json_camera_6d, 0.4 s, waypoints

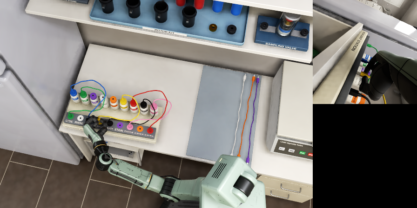R -289 67 1825, 32 -74 59, -93 -35 6, 0, tips 22 42 127, 25 67 130, 8 54 75, -14 52 67. Base. Camera 2530, -2 -41 -91
{"arm": {"position": [-0.289, 0.067, 1.825], "rotation": [-0.161, 0.571, 0.805, -0.935, -0.350, 0.061], "gripper": 0.000, "thumb": [0.022, 0.042, 0.127], "index": [0.025, 0.067, 0.130], "middle": [0.008, 0.054, 0.075], "ring": [-0.014, 0.052, 0.067]}, "base": [0.000, 0.000, 0.000]}

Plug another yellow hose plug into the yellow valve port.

{"arm": {"position": [-0.289, 0.070, 1.832], "rotation": [-0.160, 0.571, 0.805, -0.935, -0.349, 0.062], "gripper": 0.000, "thumb": [0.026, 0.064, 0.116], "index": [0.030, 0.043, 0.112], "middle": [0.008, 0.054, 0.075], "ring": [-0.014, 0.052, 0.067]}, "base": [0.000, 0.000, 0.000]}
